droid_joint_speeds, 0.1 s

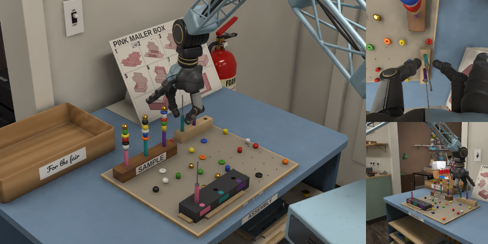R joints -6 53 -2 79 5 42 -17, 878 75 104, 9 4 -100, 95 31 10, 27, tips 0 -26 175, 30 119 162, 0 24 178, -30 125 157. Torso joints 617. Camera -453 796 919, 77 -42 -49, -47 -88 1

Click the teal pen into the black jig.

[0.00, 0.01, 0.00, -0.01, 0.00, 0.00, 0.00, 0.82, 0.000, 0.000, 0.000, 0.000, 0.000, 0.000, 0.000, 0.000, 0.000, 0.000, 0.000, 0.000, 0.000]
